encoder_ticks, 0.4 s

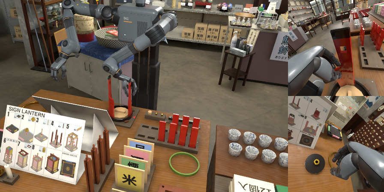R joints 35 98 -74 126 24 -46 97, 495 -372 208, 0 0 -100, 94 -34 0, 17, tips 17 30 123, 25 64 125, 6 63 125, -13 40 67. L joints 90 23 -111 105 97 -96 -129, 416 91 162, 27 27 -93, 59 -80 -6, 17, tips 17 -30 124, 25 -63 125, 6 -63 125, -13 -40 66. Torso joints 801. Base. Camera 1619 616 938, -81 -29 -51, -36 93 4
2450,3164,1211,3486,2319,1522,3149,17,17,30,123,25,64,125,6,63,125,-13,40,67,3067,2305,790,3238,3152,959,577,17,17,-30,124,25,-63,125,6,-63,125,-13,-40,66,801,0,0,2048

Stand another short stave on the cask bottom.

2449,3165,1211,3487,2319,1522,3149,17,17,30,123,25,64,125,6,63,125,-13,40,67,3104,2335,835,3302,3200,926,614,19,17,-30,124,25,-65,125,6,-65,125,-13,-40,67,801,0,0,2048
